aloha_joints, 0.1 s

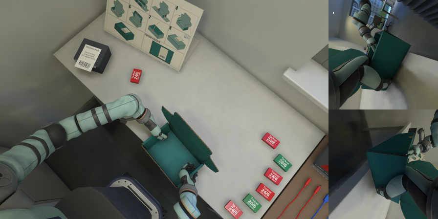R joints 18 32 -47 103 21 -49 -20, 447 -109 19, 67 -23 -71, 21 97 -11, 5, tips 13 32 102, 18 49 104, 3 50 104. L joints 26 24 -25 76 99 -73 -76, 473 98 20, 33 -26 -91, 20 96 -20, 20, tips 14 -27 103, 18 -60 106, 3 -59 105. Torso joints 310. Base. Camera 320 -52 1058, 22 19 -96, 68 -73 1
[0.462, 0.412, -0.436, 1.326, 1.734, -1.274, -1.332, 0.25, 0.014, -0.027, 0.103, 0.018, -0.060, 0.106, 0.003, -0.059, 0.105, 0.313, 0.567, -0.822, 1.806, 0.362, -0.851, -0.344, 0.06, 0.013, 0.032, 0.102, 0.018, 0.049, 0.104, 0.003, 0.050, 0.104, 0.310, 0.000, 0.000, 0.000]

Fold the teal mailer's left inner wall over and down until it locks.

[0.468, 0.406, -0.411, 1.282, 1.820, -1.305, -1.392, 0.01, 0.015, -0.040, 0.099, 0.018, -0.045, 0.102, 0.004, -0.050, 0.103, 0.291, 0.544, -0.818, 1.782, 0.285, -0.827, -0.346, 0.00, 0.015, 0.048, 0.095, 0.017, 0.037, 0.099, 0.004, 0.045, 0.101, 0.310, 0.000, 0.000, 0.000]
